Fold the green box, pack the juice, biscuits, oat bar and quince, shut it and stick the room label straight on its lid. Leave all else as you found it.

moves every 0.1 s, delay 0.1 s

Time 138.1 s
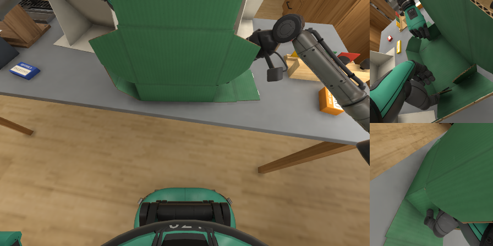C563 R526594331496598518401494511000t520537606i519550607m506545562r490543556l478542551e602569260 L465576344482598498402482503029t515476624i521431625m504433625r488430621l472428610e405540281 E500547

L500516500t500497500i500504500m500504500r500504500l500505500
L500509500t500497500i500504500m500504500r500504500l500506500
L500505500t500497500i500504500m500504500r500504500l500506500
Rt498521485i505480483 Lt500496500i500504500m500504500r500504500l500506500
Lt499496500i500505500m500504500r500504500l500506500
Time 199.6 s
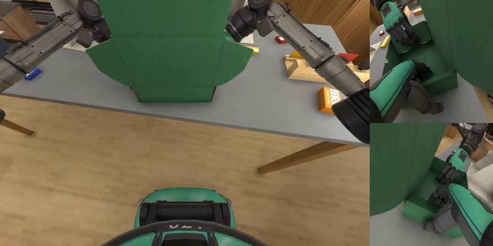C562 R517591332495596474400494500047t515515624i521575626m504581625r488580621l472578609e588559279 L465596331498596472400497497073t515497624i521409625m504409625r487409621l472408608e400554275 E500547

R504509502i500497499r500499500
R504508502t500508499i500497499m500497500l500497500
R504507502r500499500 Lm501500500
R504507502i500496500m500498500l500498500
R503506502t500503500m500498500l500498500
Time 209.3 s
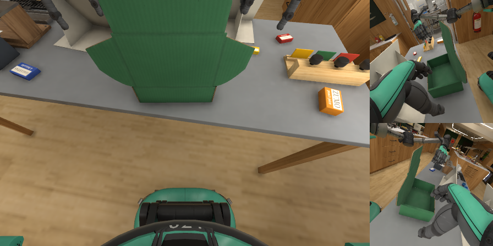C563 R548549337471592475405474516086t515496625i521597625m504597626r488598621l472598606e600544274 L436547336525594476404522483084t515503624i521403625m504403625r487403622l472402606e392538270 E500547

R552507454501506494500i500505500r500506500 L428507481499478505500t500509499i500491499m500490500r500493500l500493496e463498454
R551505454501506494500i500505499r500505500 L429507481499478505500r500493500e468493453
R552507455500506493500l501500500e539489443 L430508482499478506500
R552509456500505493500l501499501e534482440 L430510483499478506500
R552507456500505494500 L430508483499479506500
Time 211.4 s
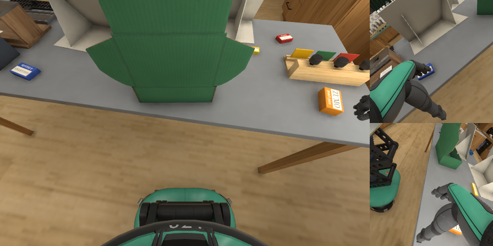C563 R616573280493598484408500539096t515488623i521605625m504605625r487606621l472602603e623511203 L344574316516598493460500408096t515512623i521395625m504393625r487393622l473398603e371533230 E500547

hold
B502500500
B508499500
R500500501 B516498500
B525497500
B532497499
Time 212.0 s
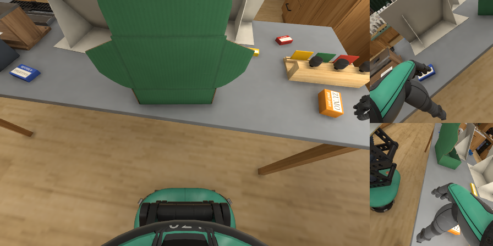C562 R616573281493598484408500539096t515488623i521605625m504605625r487606621l472602603e623511206 L344574316516598493460500408096t515512623i521395625m504393625r487393622l473398603e371533233 E500547

B537496499
B539496499
B539495500
B537496500
B533496500
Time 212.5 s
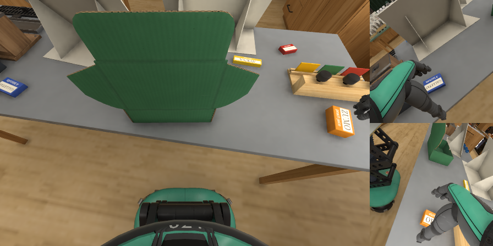C563 R616573281493598484408500539096t515488623i521605625m504605625r487606621l472602603e623511205 L344574316516598493460500408096t515512623i521395625m504393625r487393622l473398603e371533232 E500547

B527497499
B519498499
B510499500
hold
hold
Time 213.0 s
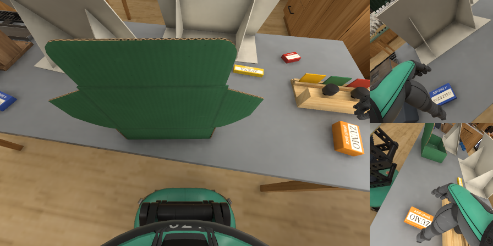C563 R616573280493598483408500539096t515488623i521605625m504605625r487606621l472602603e623511203 L344574316516598493460500408096t515512623i521395625m504393625r487393622l473398603e371533230 E500547

hold
hold
R501518500500498500500t500504501i500499500m500499500r500498500l500499501 L500519503i500501500m500501500r500501500l499502501
R502535499500497500500t500511501i500493501m500494500r500493500l500494503 L500536504t500494501i500507501m500507500r500507500l499506503
R502543498t500515501i500489501m500488500r500487500l500491505 L500543503t500489501i500511500m500512500r500512500l500510505
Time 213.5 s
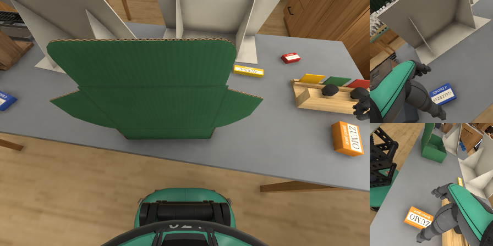C563 R616578280493598484407500537096t515491624i521602625m504604625r488605621l472602604e624513205 L344578317516598493460500408096t515512623i521398625m504394625r487394622l473401605e371534231 E500547

R501539500t500513500i500493499m500488500r500487500 L499538501t500488501i500507499m500512500r500512500l500512503
R501532500t500511500i500496498m500488500r500487500l500491503 L499532500500500501500t500488500i500505498m500512500r500512500l500512502
R500525500t500512500i500494499m500488500r500487500l500489502 L500525499t500488500i500507499m500512500r500512500l500511500
R500517499t500514500i500489500m500488500r500488500l500488500 L500517500t500488500i500512500m500512500r500512500l500505500
R500511500t500511500i500488500m500488500r500488500 L500511500t500488500i500513500m500512500r500512500l500504500
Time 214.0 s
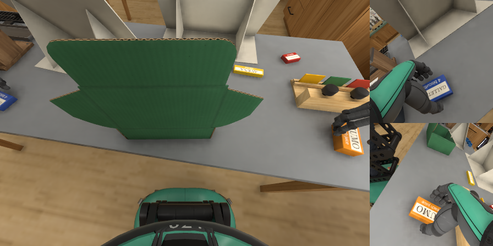C563 R616594280493598483407500537064t515510624i521590625m504587626r488586621l473585610e625516208 L344594317516598493460500408068t515495624i521410625m504412625r487412622l473418609e372537233 E500547

R500506500t500503500i500489500m500493500r500495500 L500505500t500499500i500501500m500501500r500505500l500499500
Rt500498500i500498500m500499500r500501500l499505499 Lt501495500i500501500m500501500r500503500l500501500
Rt500504499r500499500l500499500 L500501499t501489499i500504500r500501500
Rt501511498i500499499m500499499r500499500l500499500 Lt501486498i500507499m500503499r500502500
Rt501515498i500495499m500497499l500498500 Lm500503499
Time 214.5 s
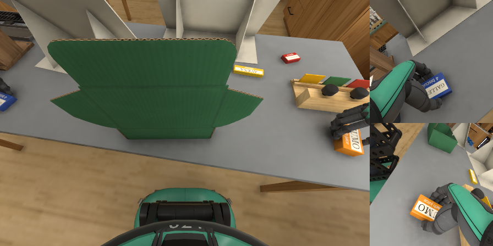C563 R616597280493598484407500536048t515516624i521580626m504579626r488578621l473579609e626517209 L344598317516598493460500408051t516486624i521419625m504419625r487420622l473421609e372538233 E500547

Rt500513498m500496499r500498500l500499500 Lt500486498i500509499m500506499r500503499l500503500
Rt500513498i500492500m500494499
hold
Rl500499500
Ri500493499r500497500
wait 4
R501499499 L500498501
hold
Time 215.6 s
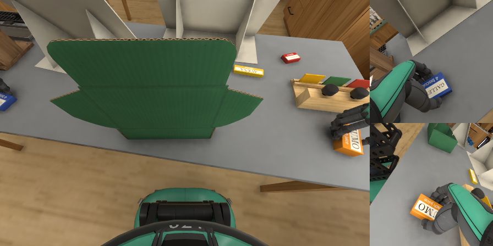C563 R616597280493598484407500536045t516518624i521579625m504578625r487578622l473577609e626517209 L344598317516598493460500408050t516485624i521420625m504421625r487421621l473423609e372538233 E500547

Lt499485498
Rt499514497l500499500
hold
R500495500 L500495499
R500473500 L501471500
R499449501 L503444500
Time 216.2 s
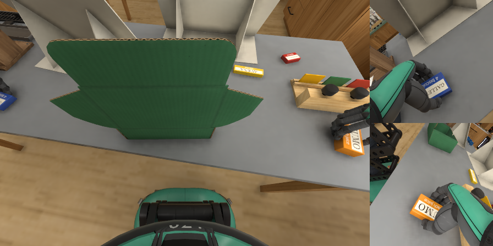C563 R616596280493598483407500536045t515518624i521578625m504578625r487578622l473577609e625516208 L344596317516598493460500408050t516485624i521420625m504421625r487421621l473423609e372537232 E500547

R492435502500499501500 L512431498501504499500
R483436504500498502500 L524433496501508497500
R472443509500497503500 L538442496501512496500
R462451513500497504500 L549451495502516495500
R452461517499496506500 L560464493502520494500
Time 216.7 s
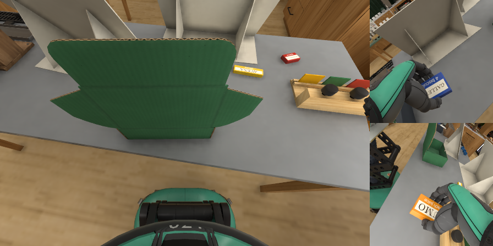C563 R610568282492598484406498534045t515518624i521578625m504578625r487578622l473577609e624512204 L353567316517598493452502413050t516485624i521420625m504421625r487421621l473423609e371531229 E500547

R446471519499495507500 L566474492502522493500
R442482520500494507500t498514498r501497499l500499500 L571484491502523492500t498485498
R440489521500494507500 L572490491502523492500
R438492521500495508500 L573493491502524492500
R438493522500495508500 L573494492503524492500
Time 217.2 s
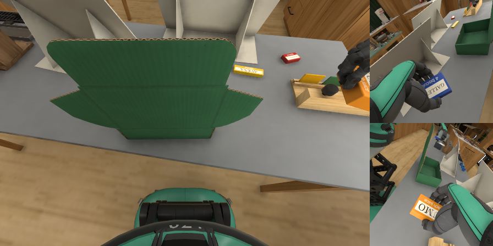C563 R582554292484597482404489526045t515517624i521578625m504578625r488577621l472577609e627522216 L386554311523597489423511437050t515486624i521421625m504421625r487421621l473423609e371528224 E500547

R438494522501495508500 L573494492503524492500
R438494522501494508500 L573494492503523493500
R437494522501494507500 L574494491502524492500e504513527
R441495520501495507500 L569494492502522493500e506513530
R461496513 L545496495502514495500
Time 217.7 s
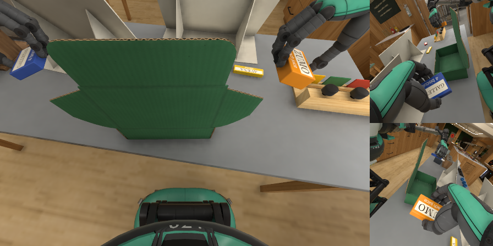C563 R550551303474594480404477516045t514517624i521578625m504578625r488577621l472577609e622543244 L423551306528594482406523474050t515486624i521421625m504421625r487421621l473423609e371533233 E500547

R485499505500499502500 L519499497501506497500
L503499498500501498500
hold
L500500500
Rt500515498r500498500
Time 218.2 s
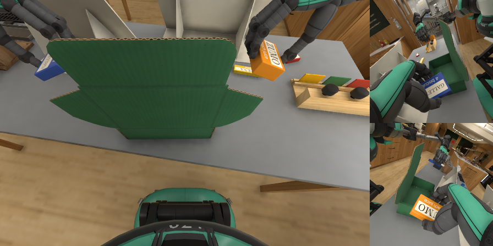C563 R540550306471593479405473513045t514517624i521578625m504578625r488577621l472577609e618547252 L434549304530593480405527486050t515486624i521421625m504421625r487421621l473423609e373535238 E500547

L500500501
R500500500 L501500501
hold
L500500500
hold
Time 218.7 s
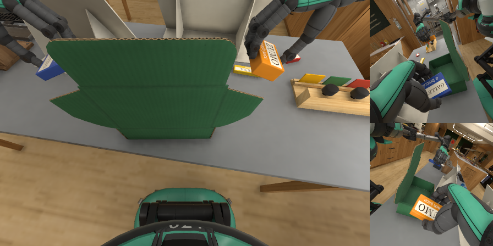C563 R540551306470593479405473513045t514517625i521578625m504578625r488578622l472577609e618547252 L434550305530593480405528486050t515486624i521421625m504421625r487421621l473423609e373535238 E500547

Lt500485498r501502500
L513506498500501502500
L537517496501503507500
L556527493502505510500
L563530492502505511500
L563530492502505511500e516513534
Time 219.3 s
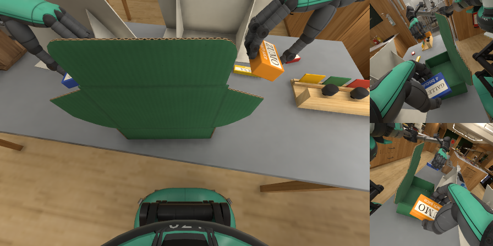C563 R540551306471593479405473513045t514517625i521578625m504578625r488578622l472577609e618547252 L450558303519596480402518491050t515486624i521421625m504421625r488421621l473423609e376540246 E500547

R500499500 L562530492502505511500e521513539
L556532492502505509500e524515537
L547538493502504508500e521516529
Rt501515497 L531544496502502505500
L515548498
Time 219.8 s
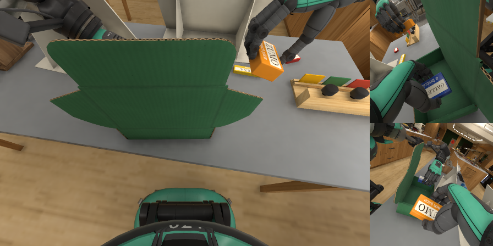C563 R540551306470593479405473513045t514517625i521578625m504578625r488578622l472577609e618547252 L476576299501598482400501499050t515486624i521421625m504421625r488421621l473423609e386547262 E500547

L503545499501500500500
L499536499t501485498r500502500
L499526499
L500519500
L500511500
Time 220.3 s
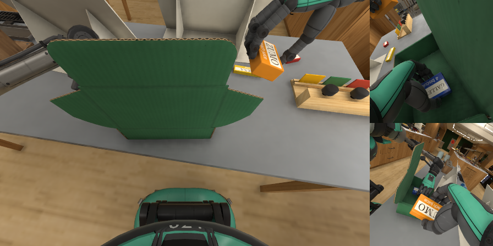C563 R540551306470593479405473513045t515518624i521578625m504578625r488577622l472577609e618547252 L478594299500598482400500499050t515486624i521421625m504421625r488421622l473423609e387553261 E500547

L499505500
hold
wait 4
L500499499
hold
hold
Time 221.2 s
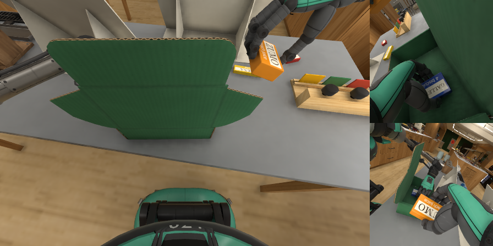C563 R540551306470593479405473513045t515518624i521578625m504578625r488577622l472577609e618547252 L478596299500598482400500499050t515486624i521421625m504421625r488421622l473423609e387554260 E500547

hold
Lt500492499i500504500m500502500r500501500
Lt499500500i500501500m500501500r500500501
Lt500501500i500499500m500499500r500499500l500499500
Lt500501500i500498500m500498500r500498500l500498500
Rt499514498m501496500l501499500 Lt500501500i500497500m500497500r500497499l500497500
Lt500502500i500497500m500497500r500497500l500496500
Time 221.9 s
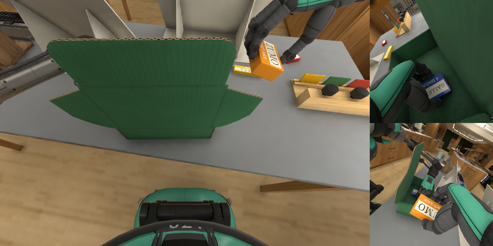C563 R540551306470593479405473513045t515518624i521578625m504578625r488577622l472577609e618547252 L478596299500598482400500499053t515488624i521419625m504419625r488420622l473423609e387554260 E500547

Lt500507500i500494500m500494500r500493500l500489500
Ll500492500
Lt500504500
Ll500498500
L499497499l500499500
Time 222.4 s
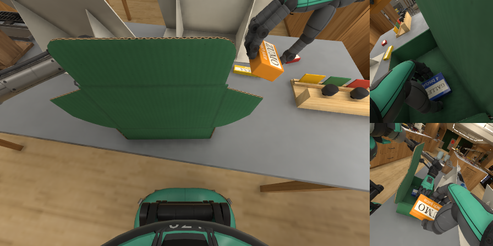C563 R540551306470593479405473513045t515517625i521578625m504578626r488577622l473577609e618547252 L478596299501598482400500499067t515494624i521412625m504413625r488412622l473412609e387554260 E500547

L499492499l500499500
L500476500l500499500
L501454501e500483508
L494441501500499499500
L481440502499498497500
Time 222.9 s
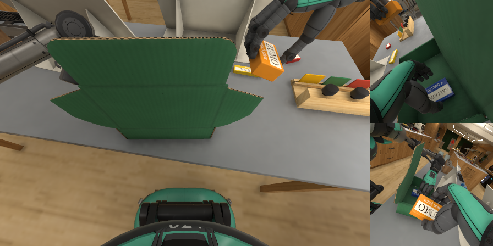C563 R540551306470593479405473513045t515517625i521578625m504578626r488577622l473577609e618547252 L477580299501599483400501499067t515494624i521412625m504413625r488412622l473410609e386548262 E500547

L464449504498497494500
L450459506498496491500
L441467507498495489500
L438470507498495489500
L437469507498495489500
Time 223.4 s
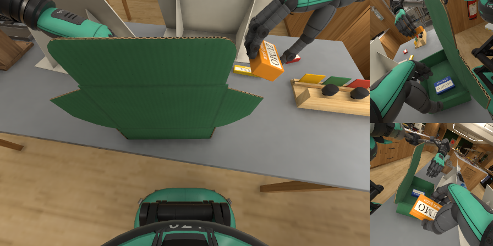C563 R540551306470593479405473513045t515517625i521578625m504578626r488577622l473577609e618547252 L454559302517597481402516492067t515494624i521412625m504413625r488412622l473410609e376540246 E500547

L438469507497495489500
L451476506498496491500
L474489503
L492498501
L500501500499500500500
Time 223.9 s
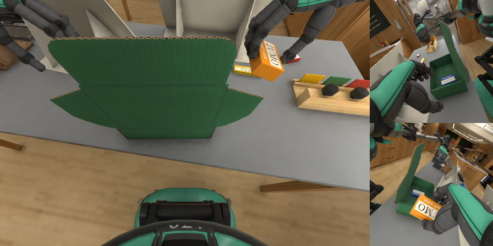C563 R540551306470593479405473513045t515517625i521578625m504578626r488577622l473577609e618547252 L435549304530593480405528486067t515494624i521412625m504413625r488412622l473410609e373536238 E500547

Ri500495500m500495499l499499500
hold
R487505498501499498500
R465517495501497493500
R447527493502495490500
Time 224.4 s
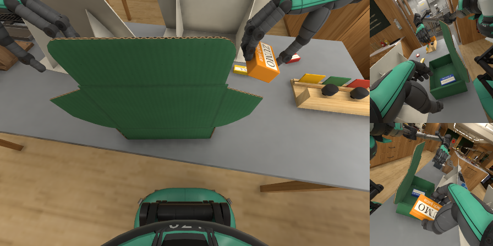C563 R534554306475594479403476511045t515518625i521578626m504578626r488577622l472577609e615549255 L435550304530593480405528486067t515494624i521412625m504413625r488412622l473410609e373536238 E500547

R440529492502495489500e473509533
R440529491503495489500e469507534
R440529491503495489500e464506536
R447533491502496490500
R458538494502497492500
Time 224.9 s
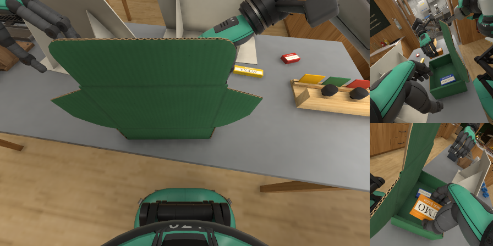C563 R506570302496598481400496502045t515518625i521578626m504578626r488578622l472577609e599553273 L435550304530593480405528486067t515494624i521412625m504413625r488412622l473410609e373536238 E500547

R473543496502498495500
R488547498
R498544499
R501534500
R500523500
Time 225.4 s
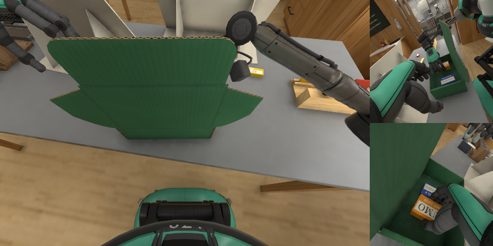C563 R499591300500598482400500500045t515518625i521578626m504578626r488578622l472577609e594561272 L435550304530593480405528486067t515494624i521412625m504413625r488412622l473410609e373536238 E500547

R500516500
R500511500
R501505500
hold
Ri500494499l501498500
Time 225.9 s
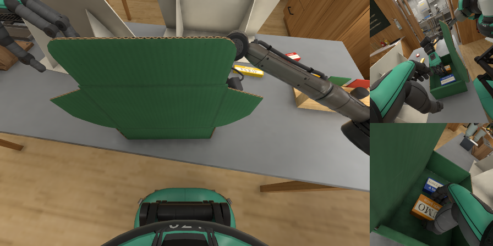C563 R499596301500598482400500500045t515518625i521578626m504578626r488578622l472577609e594563271 L435550304530593480405528486067t515494624i521412625m504413625r488412622l473410609e373536238 E500547

hold
hold
hold
R500498499
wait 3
Rt500507499i500497500m500498499r500499500l500499500
Rt500501500i500499500m500499500r500499500l501500500
Rt500499500i500501500m500501500r500501500l500501500
Rt500499500i500502500m500502500r500502500l500502500
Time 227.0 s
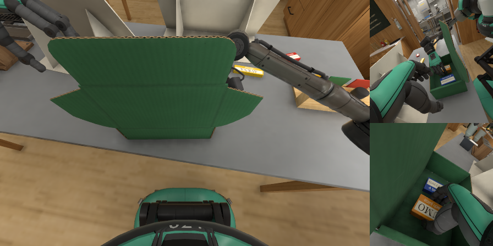C563 R499596300500598483400500500047t515516625i521578625m504578626r488577622l473576609e595563271 L435550304530593480405528486067t515494624i521412625m504413625r488412622l473410609e373536238 E500547

Rt500498500i500503500m500503500r500503500l500503500
Rt500498500i500503500m500503500r500504500l500503500
Rt500492500i500507500m500506500r500507500l500510500
Rt500494500i500504500l499508500
hold
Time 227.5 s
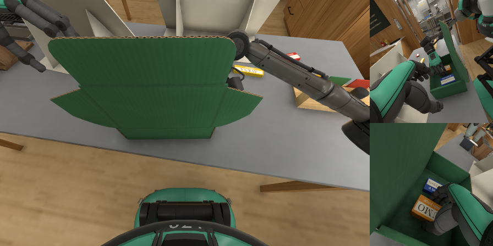C563 R499596300500598483400500500059t515511625i521585626m504584626r488584622l473585609e595563271 L435550304530593480405528486067t515494624i521412625m504413625r488412622l473410609e373536238 E500547

Rr500501500l500501500
R500495500l500501500
R500486499
R500469499e500486507
R500448499e498478512
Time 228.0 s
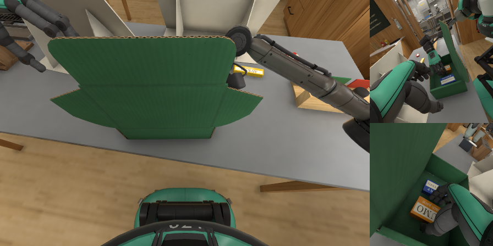C563 R499590300500598483400500500062t515508625i521585625m504586626r488586622l473588609e595561272 L435550304530593480405528486067t515494624i521412625m504413625r488412622l473410609e373536238 E500547

R511438501500501503500e506477507
R530443503499502506500e521482492 Le500497500
R550454506497504509500e535487476
R561461508497505511500e540488466
R566467510497507512500e539489460
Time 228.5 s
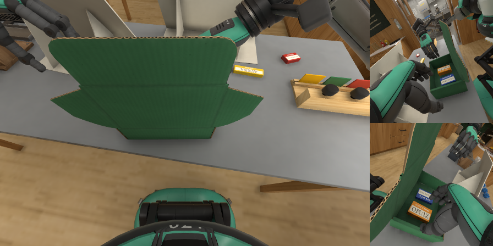C563 R515563302488597481401489505062t515508625i521585625m504586626r488586622l473588609e606552266 L435550304530593480405528486067t515494624i521412625m504413625r488412622l473410609e373535238 E500547

R567470512497509511500e535488459
R561478518497515509500e529486461
R551491525496524505500
R539502530496531501500
R528510531496533498500
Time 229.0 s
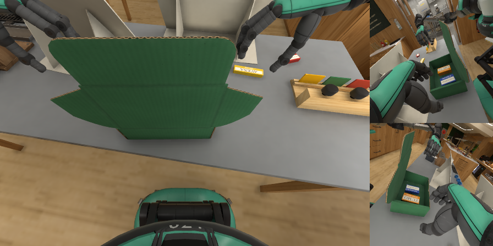C563 R543555313469594484410477538062t515508625i521585625m504586626r488586622l473588609e620545247 L435550304530593480405528486067t515494624i521412625m504413625r488412622l473410609e373535238 E500547

R519514531496533496500
R515517531495533495500
R513518531496534495500
R512518530496534495500
R512518530496533495500
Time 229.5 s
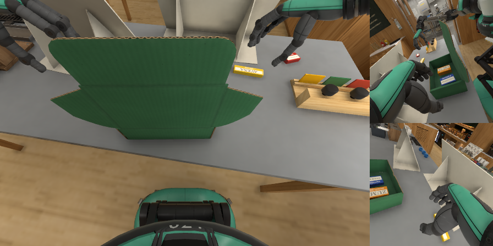C563 R551563329470595494445488583062t515508625i521585625m504586626r488586622l473588609e622543243 L435550304530593480405528486067t515494624i521412625m504413625r488412622l473410609e373535238 E500547

R512517531496533494500
R512517531497534494500
R512517531497534494500
R512518531497534495500
R511518531496534495500e482508529
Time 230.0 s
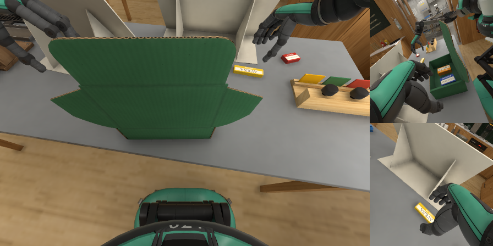C563 R558572345478597502500498600062t515508625i521585625m504586626r488586622l473588609e618547252 L435550304530593480405528486067t515494624i521412625m504413625r488412622l473410609e373535238 E500547

R509514525497527495500
R504507513
R501502503500504498500
L500499499
hold
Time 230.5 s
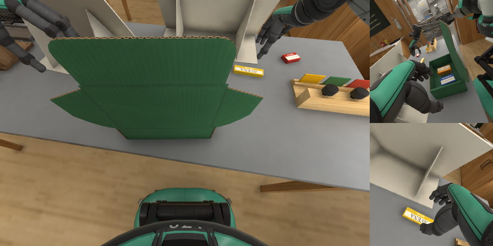C563 R560576351483598504524500597062t515508625i521585625m504586626r488586622l473588609e614548259 L435550304530593480405528486067t515494624i521412625m504413625r488412622l473410609e373535238 E500547

R499509500
R497524500
R497535500
R498539500
R500535500
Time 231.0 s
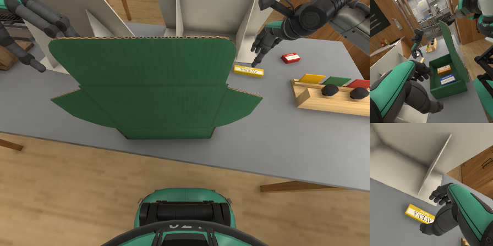C563 R559588352483598504524500597062t515508625i521585625m504586626r488586622l473588609e613552257 L435550304530593480405528486067t515494624i521412625m504413625r488412622l473410609e373535238 E500547

R500529500
R500521500
R500514499
R500508499
hold
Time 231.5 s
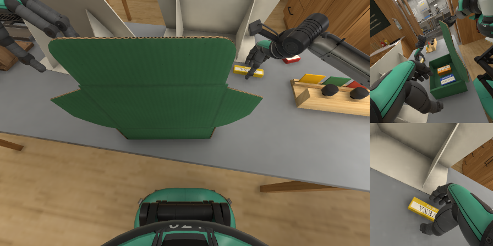C563 R559598351483598504524500597062t515508625i521585625m504586626r488586622l473588609e613555256 L435550304530593480405528486067t515494624i521412625m504413625r488412622l473410609e373535238 E500547

R500500500
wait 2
Rt500504500i500495500m500494500r500494500l500494500
Rt500510500i500489500m500489500r500489500l500488500
Rt500511500i500488500m500488500r500488500l500488500
Rt500510500i500488500m500487500r500488500l500488500
